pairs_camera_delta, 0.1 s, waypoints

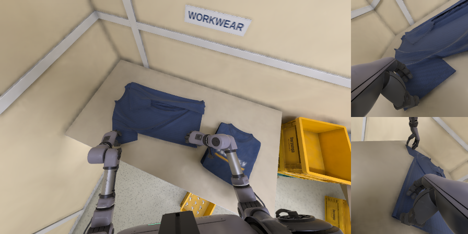R 112 168 768, -2 35 94, -94 -33 10, 47, tips 15 16 124, 23 78 125, 5 78 125, -14 78 122, -35 79 109. L -373 149 777, -1 34 94, 18 92 -33, 46, tips 15 -16 124, 23 -77 125, 5 -78 125, -14 -78 122, -35 -79 109. Base. Camera 802, 0 -36 -93

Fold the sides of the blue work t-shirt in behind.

R: position x=+0 y=+2 z=+3 rotation rx=+0.2 ry=+0.0 rz=+0.0 grip=+1 thumb thumb_x=+0 thumb_y=-1 thumb_z=+0 index index_x=+0 index_y=+0 index_z=-1 middle middle_x=+0 middle_y=+0 middle_z=+0 ring ring_x=+0 ring_y=+0 ring_z=+0 little little_x=+0 little_y=+0 little_z=+0 | L: position x=+1 y=+2 z=+3 rotation rx=+0.0 ry=+0.1 rz=+0.3 grip=+1 thumb thumb_x=-1 thumb_y=+0 thumb_z=+0 index index_x=+0 index_y=+0 index_z=+0 middle middle_x=+0 middle_y=+1 middle_z=+0 ring ring_x=+0 ring_y=+0 ring_z=+0 little little_x=+0 little_y=+0 little_z=+0 | base forward=+0 left=+0 turn_left=+0.0
